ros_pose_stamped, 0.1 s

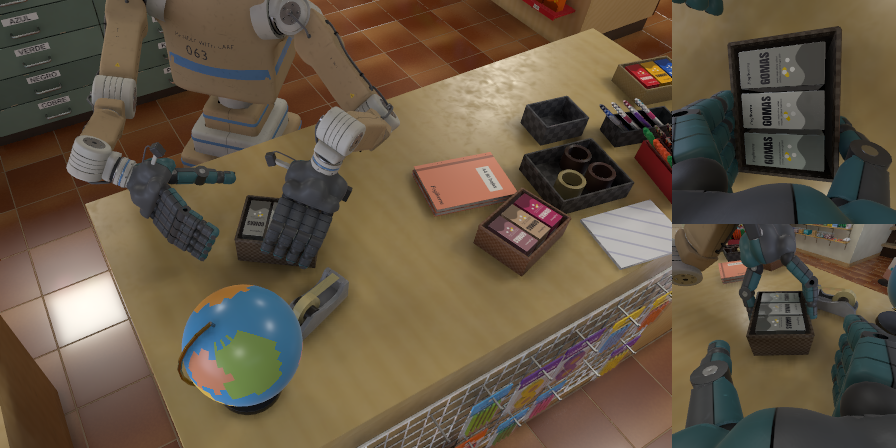R 676 234 97, -12 91 -40, 99 13 -1, 156, tips 0 -96 181, 43 93 184, 14 93 184, -14 93 184, -43 93 184. L 646 401 50, 23 -31 -92, -97 -14 -20, 131, tips 0 81 181, 43 -76 184, 14 -76 184, -14 -76 184, -43 -76 184. Camera 1434 681 1034, -64 -15 -76, -26 97 3
right_pose: {position: {x: 0.6764, y: 0.2336, z: 0.0968}, orientation: {x: -0.555, y: -0.627, z: -0.358, w: 0.414}}
right_gripper: {position: 0.1564}
right_thumb: {thumb_x: 0.0000, thumb_y: -0.0959, thumb_z: 0.1806}
right_index: {index_x: 0.0427, index_y: 0.0929, index_z: 0.1837}
right_middle: {middle_x: 0.0142, middle_y: 0.0929, middle_z: 0.1837}
right_ring: {ring_x: -0.0142, ring_y: 0.0929, ring_z: 0.1837}
right_little: {little_x: -0.0427, little_y: 0.0929, little_z: 0.1837}
left_pose: {position: {x: 0.6459, y: 0.4010, z: 0.0498}, orientation: {x: 0.729, y: -0.656, z: 0.192, w: 0.038}}
left_gripper: {position: 0.1310}
left_thumb: {thumb_x: 0.0000, thumb_y: 0.0810, thumb_z: 0.1806}
left_index: {index_x: 0.0427, index_y: -0.0758, index_z: 0.1835}
left_middle: {middle_x: 0.0142, middle_y: -0.0758, middle_z: 0.1835}
left_ring: {ring_x: -0.0142, ring_y: -0.0758, ring_z: 0.1835}
left_little: {little_x: -0.0427, little_y: -0.0757, little_z: 0.1835}

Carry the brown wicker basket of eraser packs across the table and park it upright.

right_pose: {position: {x: 0.6729, y: 0.2447, z: 0.0908}, orientation: {x: -0.552, y: -0.629, z: -0.356, w: 0.416}}
right_thumb: {thumb_x: 0.0000, thumb_y: -0.0939, thumb_z: 0.1806}
right_index: {index_x: 0.0427, index_y: 0.0909, index_z: 0.1837}
right_middle: {middle_x: 0.0142, middle_y: 0.0909, middle_z: 0.1837}
right_ring: {ring_x: -0.0142, ring_y: 0.0909, ring_z: 0.1837}
right_little: {little_x: -0.0427, little_y: 0.0909, little_z: 0.1837}
left_pose: {position: {x: 0.6463, y: 0.4009, z: 0.0496}, orientation: {x: 0.729, y: -0.655, z: 0.194, w: 0.037}}
left_gripper: {position: 0.1161}
left_thumb: {thumb_x: 0.0000, thumb_y: 0.0615, thumb_z: 0.1835}
left_index: {index_x: 0.0427, index_y: -0.0680, index_z: 0.1847}
left_middle: {middle_x: 0.0142, middle_y: -0.0685, middle_z: 0.1847}
left_ring: {ring_x: -0.0142, ring_y: -0.0680, ring_z: 0.1847}
left_little: {little_x: -0.0427, little_y: -0.0680, little_z: 0.1847}
